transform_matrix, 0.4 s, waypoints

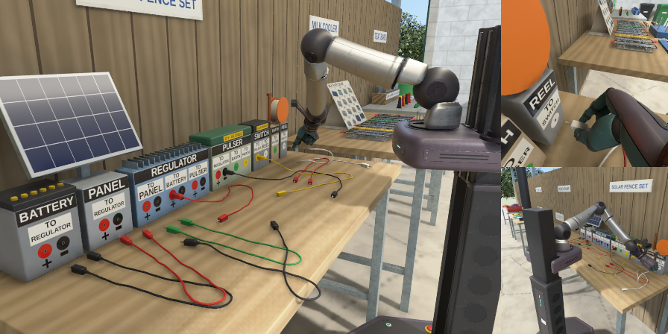R 469 -477 60, 53 -20 -82, -36 -93 0, 2, tips 16 34 124, 16 58 126, 7 45 62, -10 43 56, -22 41 51. Base. Camera 356 1156 425, 18 -94 -27, -98 -19 0
matrix: 0.767 -0.359 0.532 0.469 -0.298 -0.933 -0.201 -0.477 0.569 -0.004 -0.822 0.060; gripper: 0.002; thumb: 0.016 0.034 0.124; index: 0.016 0.058 0.126; middle: 0.007 0.045 0.062; ring: -0.010 0.043 0.056; little: -0.022 0.041 0.051
base: 0.000 0.000 0.000

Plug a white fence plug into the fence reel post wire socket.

matrix: 0.767 -0.358 0.532 0.477 -0.296 -0.934 -0.202 -0.479 0.569 -0.003 -0.822 0.057; gripper: 0.000; thumb: 0.017 0.043 0.121; index: 0.018 0.048 0.123; ring: -0.011 0.043 0.056; little: -0.021 0.041 0.052
